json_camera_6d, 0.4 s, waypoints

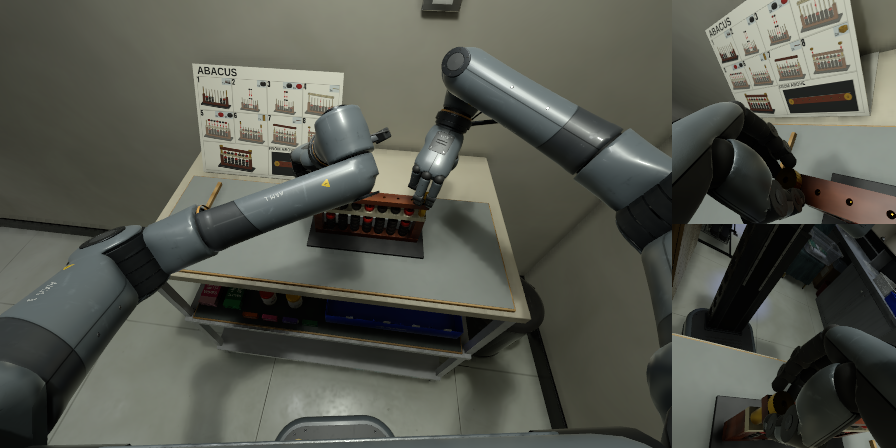R 198 -61 625, 0 61 79, -57 65 -50, 22, tips 17 27 123, 25 65 125, 6 66 125, -13 40 67. L -39 -88 643, 0 61 80, 60 64 -48, 21, tips 17 -28 124, 25 -65 125, 6 -66 125, -13 -40 66. Camera 635, 0 -62 -79
{"right": {"position": [0.198, -0.061, 0.625], "rotation": [0.820, 0.453, -0.350, -0.573, 0.653, -0.496], "gripper": 0.022, "thumb": [0.017, 0.027, 0.123], "index": [0.025, 0.065, 0.125], "middle": [0.006, 0.066, 0.125], "ring": [-0.013, 0.040, 0.067]}, "left": {"position": [-0.039, -0.088, 0.643], "rotation": [0.799, -0.478, 0.364, 0.601, 0.637, -0.483], "gripper": 0.021, "thumb": [0.017, -0.028, 0.124], "index": [0.025, -0.065, 0.125], "middle": [0.006, -0.066, 0.125], "ring": [-0.013, -0.040, 0.066]}}

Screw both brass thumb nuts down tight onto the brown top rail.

{"right": {"position": [0.199, -0.061, 0.625], "rotation": [0.743, 0.528, -0.411, -0.669, 0.591, -0.450], "gripper": 0.016, "thumb": [0.017, 0.028, 0.123], "index": [0.025, 0.062, 0.125], "middle": [0.006, 0.062, 0.124], "ring": [-0.013, 0.040, 0.066]}, "left": {"position": [-0.039, -0.087, 0.643], "rotation": [0.868, -0.394, 0.303, 0.497, 0.688, -0.529], "gripper": 0.004, "thumb": [0.017, -0.033, 0.122], "index": [0.025, -0.059, 0.123], "middle": [0.006, -0.060, 0.123], "ring": [-0.013, -0.040, 0.065]}}
